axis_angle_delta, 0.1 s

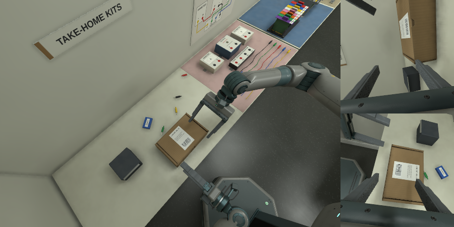R 581 -70 181, 6 57 -82, 100 1 8, 100. L 508 111 143, 98 1 -17, -17 0 -98, 100. Base. Camera 483 179 867, 33 -27 -90, -71 -70 -5

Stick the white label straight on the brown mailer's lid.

right position: -0.8 -2.1 1.5; rotation: -0.02 0.73 0.68 0.4
left position: 0.0 0.0 0.0; rotation: 0.26 -0.95 0.20 0.1
base: 0.0 0.0 0.0
